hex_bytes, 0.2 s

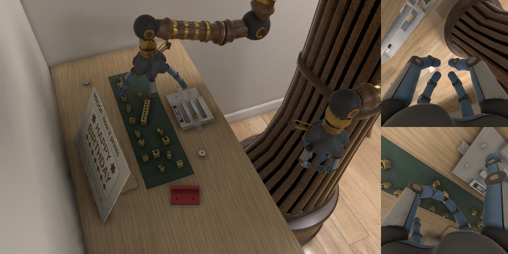R -143 953 952, -1 100 0, 17 0 -99, 11, tips 0 -15 163, 124 0 174, 0 16 164, -127 0 172. L 420 970 636, 0 100 0, -42 0 91, 34, tips 0 27 179, 27 0 179, 0 -27 178, -27 0 179. Base. Camera 1844, 0 78 63, 100 0 0

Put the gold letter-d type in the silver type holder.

99B94A7FD81380029AFFF8008008008008008008008008008198008128047FE801800800800D2C800800800800800800800800800800800800800800800
